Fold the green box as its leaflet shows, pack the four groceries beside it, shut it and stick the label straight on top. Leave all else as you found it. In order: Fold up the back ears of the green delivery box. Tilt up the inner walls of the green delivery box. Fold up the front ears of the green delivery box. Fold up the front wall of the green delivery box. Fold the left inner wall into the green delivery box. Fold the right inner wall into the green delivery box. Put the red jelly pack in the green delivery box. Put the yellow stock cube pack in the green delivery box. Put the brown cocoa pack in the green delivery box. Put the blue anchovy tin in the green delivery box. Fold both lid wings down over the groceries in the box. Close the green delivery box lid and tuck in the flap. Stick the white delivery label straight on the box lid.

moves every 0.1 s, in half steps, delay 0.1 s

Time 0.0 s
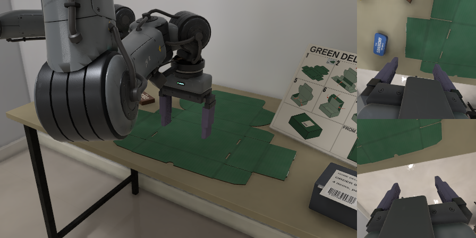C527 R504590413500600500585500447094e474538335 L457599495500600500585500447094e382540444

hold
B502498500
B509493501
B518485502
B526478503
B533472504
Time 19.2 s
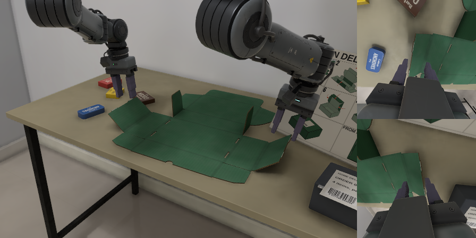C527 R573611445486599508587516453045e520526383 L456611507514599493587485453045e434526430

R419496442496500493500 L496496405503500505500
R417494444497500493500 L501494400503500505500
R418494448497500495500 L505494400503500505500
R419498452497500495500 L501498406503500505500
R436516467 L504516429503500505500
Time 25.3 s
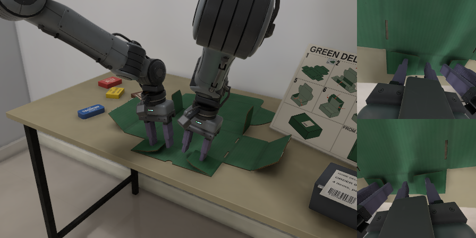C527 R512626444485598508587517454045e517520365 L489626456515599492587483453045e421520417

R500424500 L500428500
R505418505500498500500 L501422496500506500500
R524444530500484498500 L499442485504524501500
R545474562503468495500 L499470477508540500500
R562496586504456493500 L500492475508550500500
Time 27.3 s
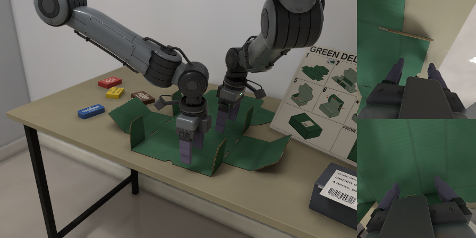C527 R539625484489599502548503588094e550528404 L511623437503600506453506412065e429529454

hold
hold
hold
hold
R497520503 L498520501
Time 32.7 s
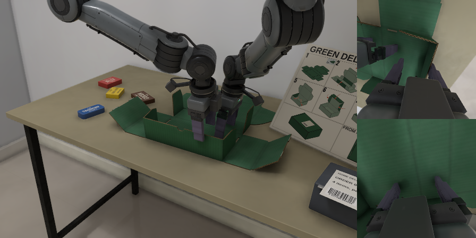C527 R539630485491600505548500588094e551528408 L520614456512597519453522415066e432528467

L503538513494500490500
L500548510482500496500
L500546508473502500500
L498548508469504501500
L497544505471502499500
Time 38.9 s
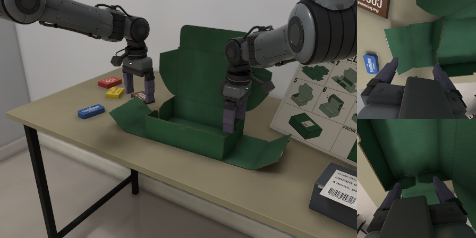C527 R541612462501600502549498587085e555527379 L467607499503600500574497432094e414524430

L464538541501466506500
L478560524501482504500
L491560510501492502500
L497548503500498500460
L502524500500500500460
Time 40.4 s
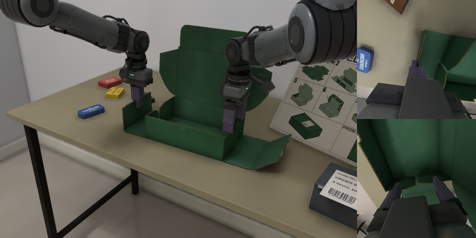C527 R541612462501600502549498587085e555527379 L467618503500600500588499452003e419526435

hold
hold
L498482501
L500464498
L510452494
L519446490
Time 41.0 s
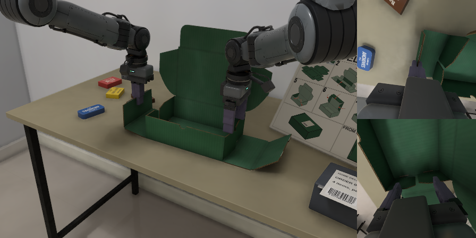C527 R541612462501600502549498587085e555527379 L467614502500600500588500452002e418526434

L530446484500500500500
L540452478
L547462474
L551472473
L547482476499500498500
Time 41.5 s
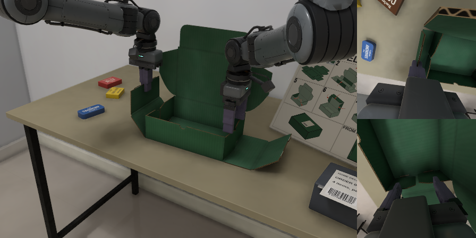C527 R541612462501600501549499587085e555527379 L476601498499600501588501452002e414525435

L542490479499500496528
L533496483
L525502489
L523504491499500498500
L525502489
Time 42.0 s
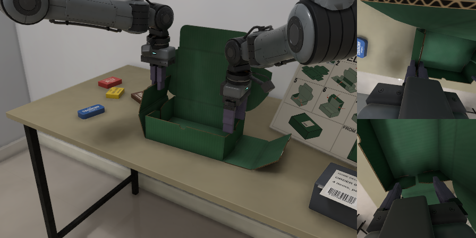C527 R541612462501600501549498587085e555527379 L485598493499600500588501452017e414526440

L535506483
L543512475
L548518472500500498500
L545526474505500497500
L538534480514500491500
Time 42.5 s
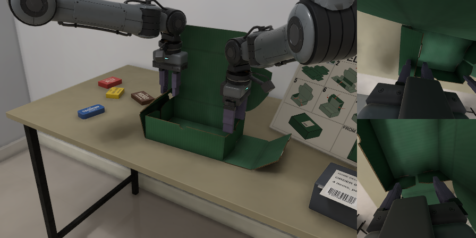C527 R541612462501600501549498587085e555527379 L495600487500600500588500452030e417527444

L527540488524500487470
L520544492530500486500
R502520500 L513544497534502487500
R500518502 L494544507533502489500
R495516503497500503509 L480542516533502491500
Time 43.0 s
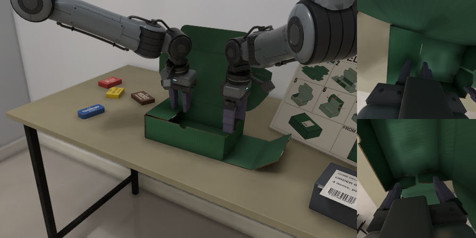C527 R541612462501600501549498587085e555527379 L503611483510597524588503452026e414527459

L468538521534502494500
L463532526534502494500
L461526526530502495500
L457522527523502497500
L464516522515502499500
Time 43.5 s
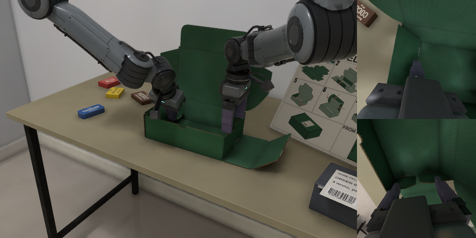C527 R540612462501600502549498587093e555527379 L496621489518583552587511453000e415527464

R500518502 L471512518
R500518502496500501500 L471512518
L471514518501498506500e496498509
R497518503 L469520519504498511500
L467528519506498518500
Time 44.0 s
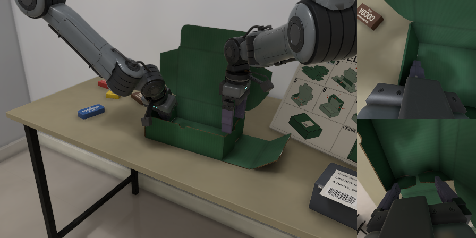C527 R540612462501600502549498587093e555527379 L492623491520580557587512452000e414526465

R495518505 L469530517507498516500
R492518506 L469526517504498511500
L472526516502498509500
L472528516503498507500
L474526516
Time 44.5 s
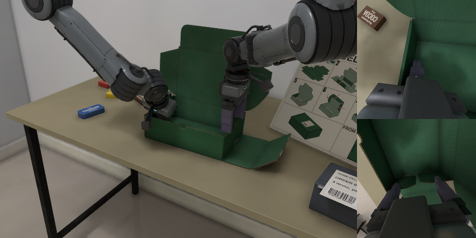C527 R540612462501600501549498587093e555527380 L490625492513579560586521453000e418527464

hold
hold
hold
R495500503497500503460
R497484503497504503460
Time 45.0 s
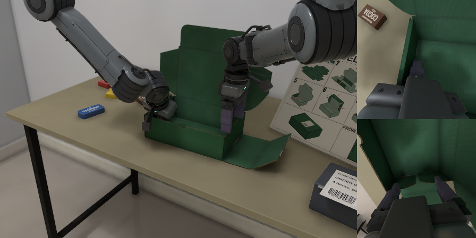C527 R540612462501600501549498587093e555527380 L490626492511579560585523453000e419528463

R503476507501520504460
R512480509503540503500
R516490510506550501460
R519496508506552501460
R519500508506552501460
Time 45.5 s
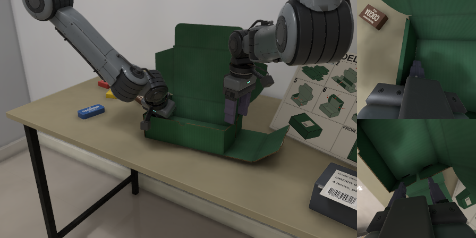C527 R543608464499600503570498572054e549527377 L489626492511580560585523453000e418527464

R520500511508552502460
R521502509508552502467
R521502509506554501500
R521500509506554501500
R521500509506552501500
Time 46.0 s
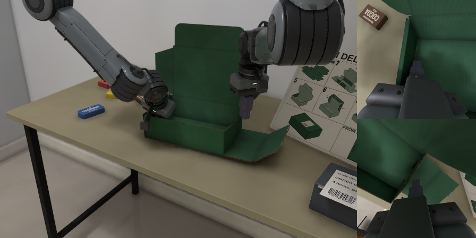C527 R549608466501600509596497528000e545527375 L489626492511580560585523453000e418527464

R521502509506552501500
R521500509508552502500
R521500509506552501500
R521504509506552501500
R517520508506544501500
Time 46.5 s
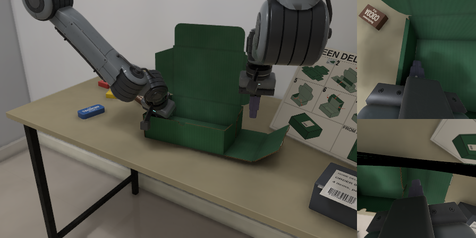C527 R556608468505599514597498477000e540527375 L489626492511580560585523453000e418527464

R511536505504536501500
R507544506502520499500
R496544501
R475528492500500500500
R455508490
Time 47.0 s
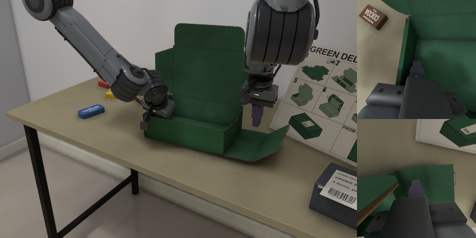C527 R559617469509599515587500452000e537528379 L489626492511580560585523453000e418527464

R437502498
R427502512e486500507
R431500533
R439500550
R461500553
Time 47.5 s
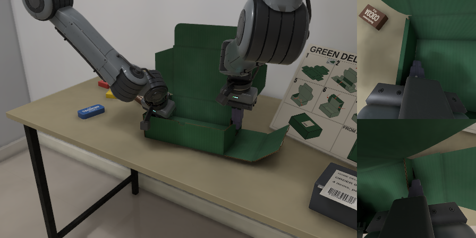C527 R543618471508599515587500452000e534528381 L489626492511580560585523453000e418527464

R477500548
R489500537
R494498527
R497498514
R498496501
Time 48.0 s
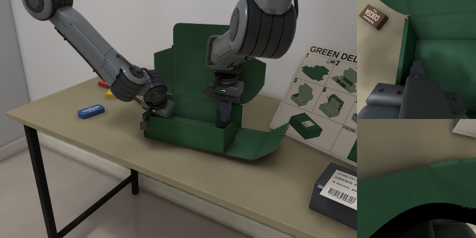C527 R538618482509599515587500452000e534529392 L488626493511580560585523453000e418527464

R499476487
R502454476502500500540
R506454473500500500540
R512464476500500500540
R519476482500500500540
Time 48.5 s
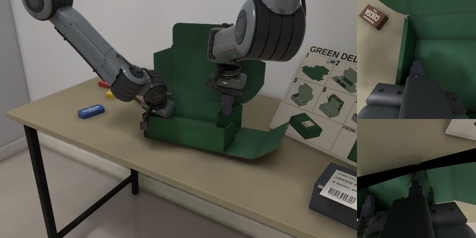C527 R539610478508599515588500452000e536529385 L488626493511580560585523453000e418527464

R520488484500500500540
R512496494500500500540
R502500499500500500540
R498500501500500500540
R498502500500500500540
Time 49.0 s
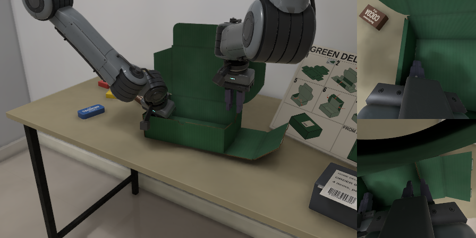C527 R543606475508598515588500452029e537528381 L488626493511580560585523453000e418527464

R498502501500500500540
R498500501500500500536
hold
hold
hold
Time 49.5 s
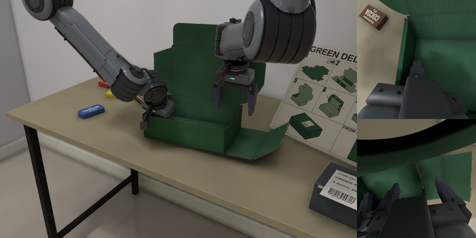C527 R543606475509598515588500452094e538528381 L488626493511580560585523453000e418527464

hold
hold
R496502501
R494502501
hold
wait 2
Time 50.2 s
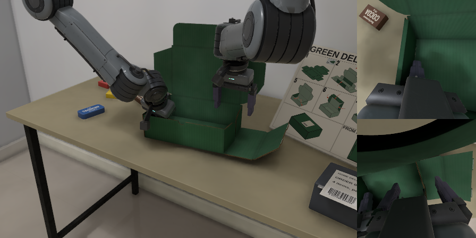C527 R542606475509598515588500452094e537528381 L488626493511580560585523453000e418527464

R514502483498500501500 L492510508501500494500
R533504463493500504500 L497504505496500491500
R553504438488500507500 L506498501484500488500
R570502422488500507500 L513494497472500487500
R578504411486500507500 L516496491461498493500
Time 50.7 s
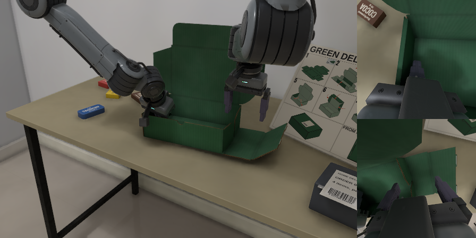C527 R552607465505599509588500452094e535527376 L489626493516584552586514452000e414526465

R573512416486500507500 L512502484455498498500
R550538444490500506500 L509508488455500500500
R525562471 L504514491458500503500
R508564492498500500500 L501518494473500502500
R504550499498500500460 L501522494
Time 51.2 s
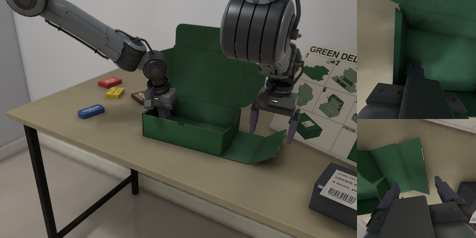C527 R565617449500600501588501452094e528526374 L491628490516597518587495452000e408525464

R498526501498500500460 L499522498
R493506504500500500460 L500516500
R493496504 L500518500
R490492506500500500460 L500518500500500500500
R486492507500500500460
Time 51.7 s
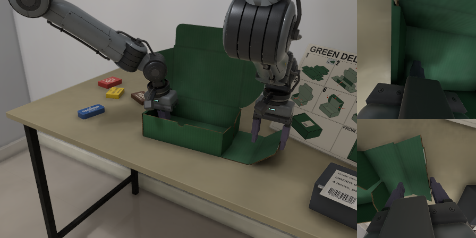C527 R564621450500600500587500452061e529526376 L491630489516598515587493451000e410525463

R481494510500500500460
R482494508500500500460
R481496510
R483500504
R503500497500504498500
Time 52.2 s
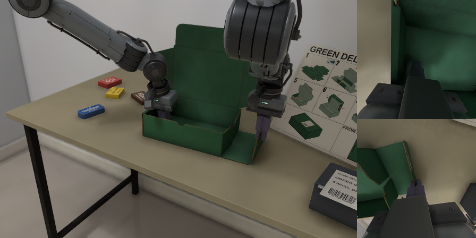C527 R559618453499600500588501453003e530526376 L491630489516598514587493451000e410525463

R505500495
hold
hold
R494490501499502496500
R482476506499496496500
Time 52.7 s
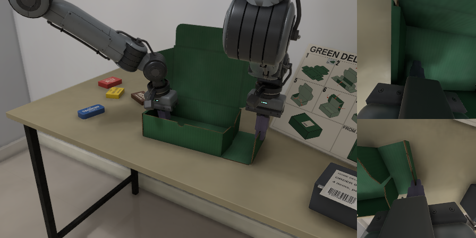C527 R559618453499600500589501455002e529526376 L491630489516598514587493451000e410525463

R475458511
R468444513
R457442519
R449448523504498507500
R440458527
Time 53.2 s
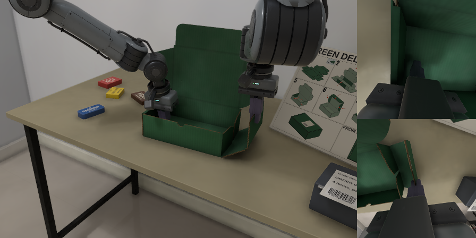C527 R553604456503600498590496456002e537526371 L491630489515598514587494451000e410525463

R435468530
R438482529
R447494525504498507528
R461502518
R473506512
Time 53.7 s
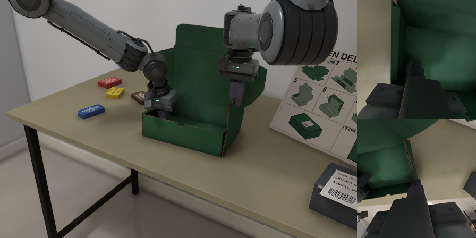C527 R540597462501600499590499456002e543527374 L491630489516598514587493451000e410525463

R477506509
R468508515
R466506523
R462510532502500500500
R456518537
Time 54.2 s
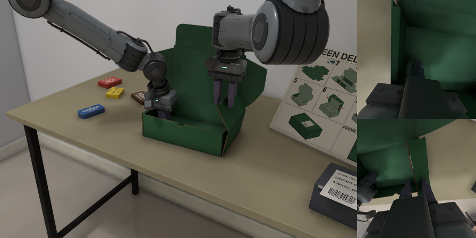C527 R532599467500600500590500456030e541528378 L491630489516598514587493451000e410525463

R461524536504500499500
R470532532514500493500
R482538525526500487470
R489542520528500484500
R494546515529498480500
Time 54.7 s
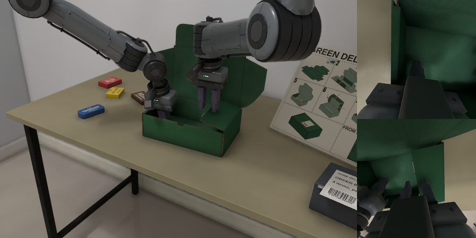C527 R523607476507599513590499456030e541529386 L491630489516598514587493451000e410525463

R508544508528498478500
R526542494528498476500
R536538488526498475500
R541534483524498477500
R543526481523496481500
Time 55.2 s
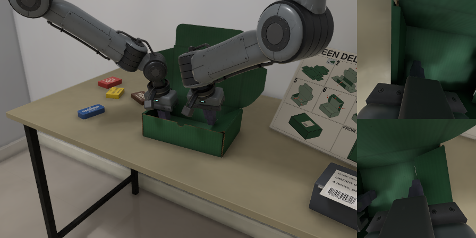C527 R528619476528588538589490456000e547529387 L491630489516598514587493451000e410525463

R545522482518498484500
R545518482509500488500
R530512486
R525510489
R526512487497502497500
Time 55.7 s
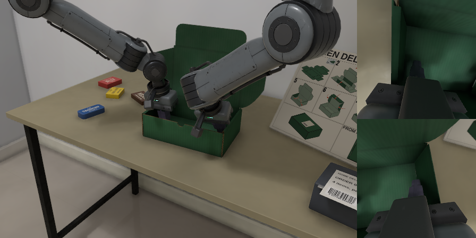C527 R535623473535580549590488457000e549528385 L491630489516598514587493451000e410525463

R527518488494502490500
R528524486491502486500
R523524489491502488500
R523524489
R521526490495502495500
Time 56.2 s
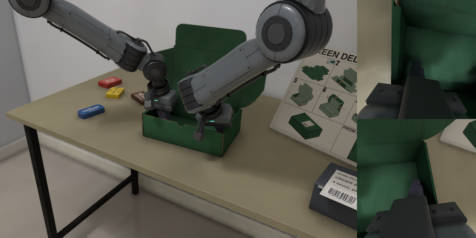C527 R537625472541579546588480457000e547529387 L491630489516598514587493451000e410525463

R523528491497500495500
hold
hold
hold
R517510496507500506500
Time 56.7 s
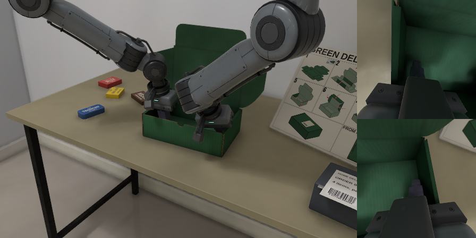C527 R538627471543580542587476458000e545529389 L491630489516598514587493451000e410525463

R515500495510500511500
R515492497512498511500
R513488497512498511500
R509492498
hold
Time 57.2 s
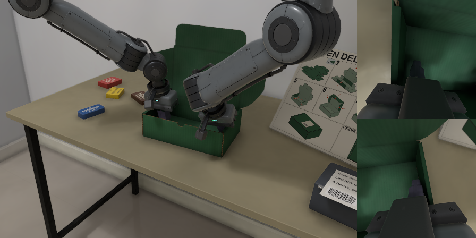C527 R538624471537580547588485456000e549529385 L491630489516598514587493451000e410526463

R511506496499498494500
R516514493494500488500
R518522492494500490500
R518526492496500493500
R521528490
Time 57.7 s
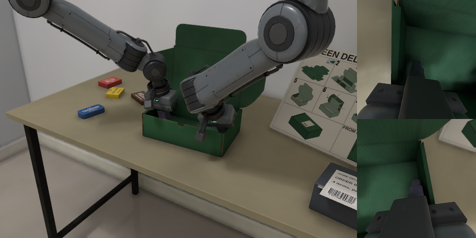C527 R538625471540579546588480457000e547529386 L491630489516598514587493451000e410525463

R521530490497502495500
hold
R521526490
hold
hold
R516508493504502499500 L500496500e492498508
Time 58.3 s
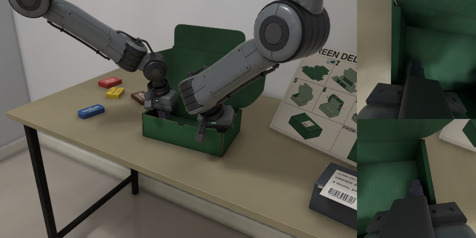C527 R539627471541580543588477458000e546529388 L491630489516598514587493451000e410525463

R509492498506502501500 L500472500
R498470501509502506500 L502442500
R481452510510500511500e524492477 L500424500
R482444506503500513500e533490475 L498420501
R489440502498500516500 L490424506500500500540
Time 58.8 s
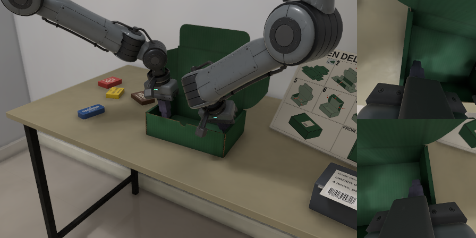C527 R538621471538580546588483456000e550529383 L491619489516598515587493451000e404524463

R493440496493502521500 L462440520500500502540
R498442489490500524500 L432460536501502502540
R520448478492492525500 L411482547503502503540e441468497
R547456464495482523500 L406496550501502502540e444466503
R569472452502472519500 L409502549501502504540
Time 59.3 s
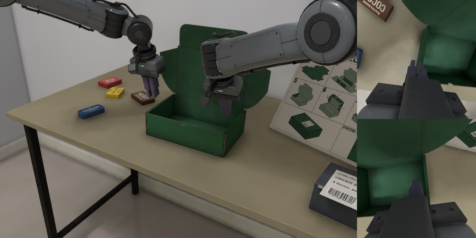C527 R538604469520589541591499459000e561524371 L478604497515598516587495451016e391517461

R580488447507466516500 L409502549501502504540
R583496441509462516500e593426444 L407502548501502502532
R588496440510460517500 L406502552503502503500
R581496445509466516500 L415502546503502505500
R566498454505472514500 L428502537501502504500
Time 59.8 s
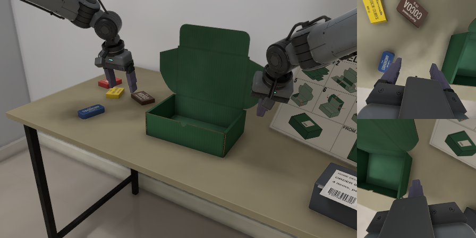C527 R559599454492587548598515490000e584505353 L452604510512598517586498449077e377507463

R539500472503482507500 L456500523
R514500491501494502500 L484500509
hold
hold
R500502500
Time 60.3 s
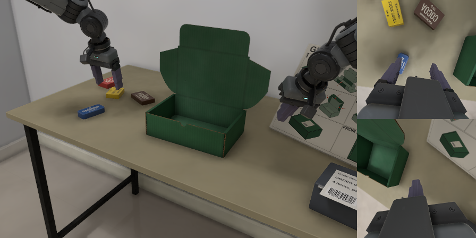C527 R569598448480585548598521504000e593497351 L441604515511598518585500448077e373503465

hold
L502502500
R502502499 L504502501
L504502501
R502502500
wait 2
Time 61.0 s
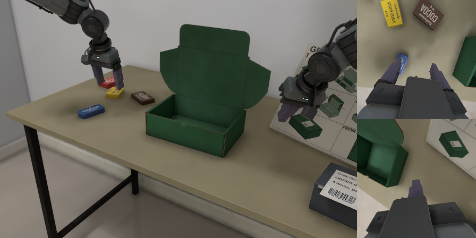C527 R569599448480585548598521504000e593497351 L442605516511598518585500448077e374504465

B500501498
B505506488
B514515471
B523523455
B527527446
